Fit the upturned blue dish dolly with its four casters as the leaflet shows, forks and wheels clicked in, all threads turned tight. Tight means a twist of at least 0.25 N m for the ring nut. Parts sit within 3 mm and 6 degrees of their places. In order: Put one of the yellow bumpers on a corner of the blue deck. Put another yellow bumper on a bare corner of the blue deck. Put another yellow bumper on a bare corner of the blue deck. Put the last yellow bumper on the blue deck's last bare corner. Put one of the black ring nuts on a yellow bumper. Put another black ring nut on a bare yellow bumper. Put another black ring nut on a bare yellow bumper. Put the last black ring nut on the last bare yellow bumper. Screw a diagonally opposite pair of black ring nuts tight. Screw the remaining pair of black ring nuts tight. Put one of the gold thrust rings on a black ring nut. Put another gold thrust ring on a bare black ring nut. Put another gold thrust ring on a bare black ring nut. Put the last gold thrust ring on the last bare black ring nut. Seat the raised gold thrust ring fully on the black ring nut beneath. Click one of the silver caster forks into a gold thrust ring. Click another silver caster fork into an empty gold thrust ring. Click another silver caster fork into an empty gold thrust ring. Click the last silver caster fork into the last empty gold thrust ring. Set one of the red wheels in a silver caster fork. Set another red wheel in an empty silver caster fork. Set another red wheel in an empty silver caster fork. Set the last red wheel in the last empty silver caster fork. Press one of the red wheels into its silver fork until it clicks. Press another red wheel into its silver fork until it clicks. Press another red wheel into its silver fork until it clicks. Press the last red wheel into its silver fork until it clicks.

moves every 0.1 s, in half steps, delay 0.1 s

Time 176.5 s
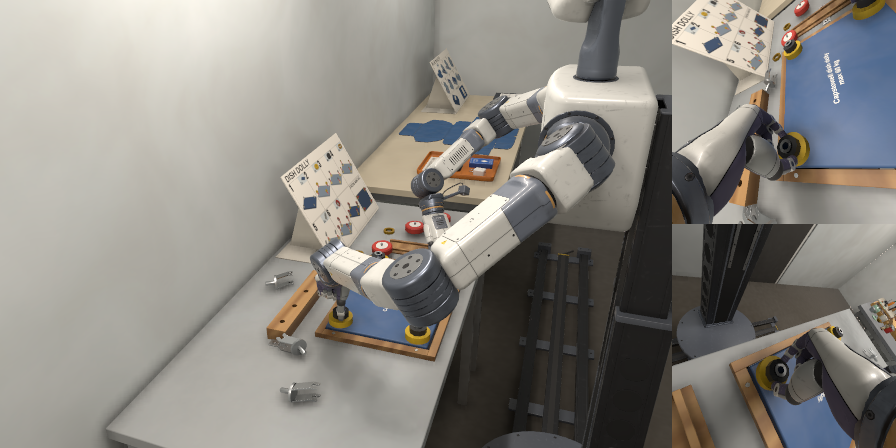C526 R563698587500600500515500401019t513522624i515570625m507544563r490542557l478541552e611619658 L492698537500600499496499400018t516476624i515429625m506457564r490459557l478459552e526625444

R508500499500598500500t507518496m500501499r500501499l500501499 L502498500502598500500
R508500497498596500500e584516507 L502498502500596500500
R509500495498594500500e594546490 L502498502500596500500
R509500495500594500500e595560480 L502498500500592500500
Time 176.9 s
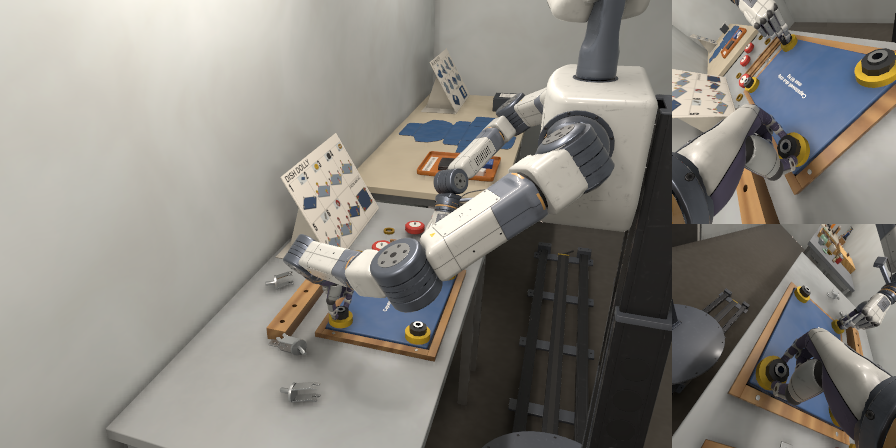C526 R563698588500600500454500411020t513523624i515570625m507545563r490542556l478542551e625618661 L492698537500600500437500422019t516476624i515429625m506456563r490458556l478459551e522626457

R509500495500592500500e579560472 L502498500500592500500
R507500495500596500500 L502498500498596502500
R505500494500606500500 L502500500498604502500e485474607
R505498494500616500500 L502500500498612502500
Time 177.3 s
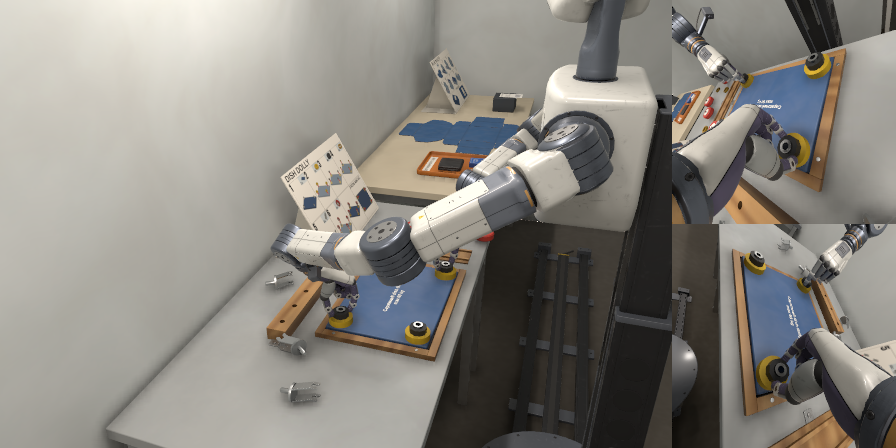C526 R563698588501600500411501454020t514523624i515570625m507545562r490543556l478542551e640629657 L492698538500600501404500472019t516477624i515430625m506456563r490458556l478459551e518625475

R503498492500622502500 L502498500500618500500
R503498492500624502500 L502498500500622500500
R501498492502626502500 L500498500498624502500t499483496m500499499r500499499e500478558
R501498492502626500500e483608355 L500498500498604502500
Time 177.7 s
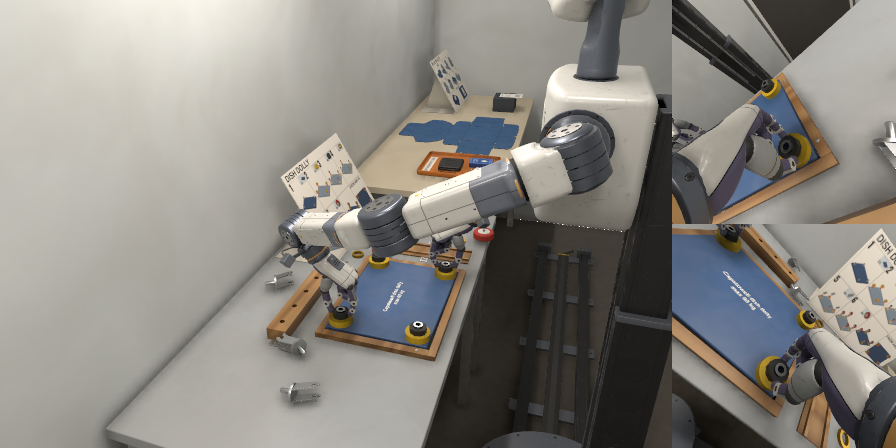C526 R564698588500600499404501530020t514523624i515570625m507545562r490543556l478542551e648647641 L493698538501600501411500546019t516477624i515430625m506456563r490458556l478459551e518621492

R499498494502624500500e467592352 L500498500498560502500
R497498494500602500500t507518496i502485497 L500500500500522500500
R497498494500560500500
hold
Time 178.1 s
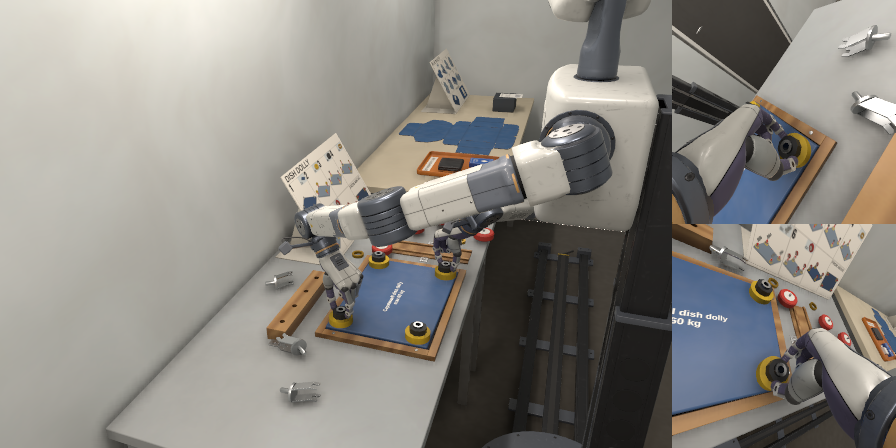C526 R564698588500600499448501586020t514523624i515570625m507545562r490543556l478542551e645664616 L493698537500600501434500575020t516477624i515430625m506455562r490457556l478459551e517618497

hold
R494498495500502500500 L500498500
R494498495
hold
